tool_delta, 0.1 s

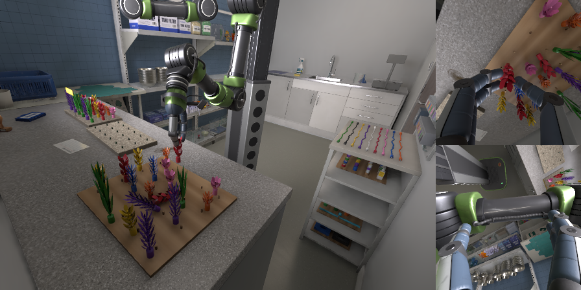R -242 -226 1254, 0 100 0, -91 0 -42, 126, tips 0 -75 146, 12 74 147, -12 74 147. L -108 270 564, 0 100 0, -8 0 -100, 17, tips 0 18 145, 12 -17 146, -12 -17 146. Base. Camera 1324, 3 45 89, 100 -6 0

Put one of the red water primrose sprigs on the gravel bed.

R500500500500500500500 L449462472500500500485t500496499i500504499m500503499 B500500500
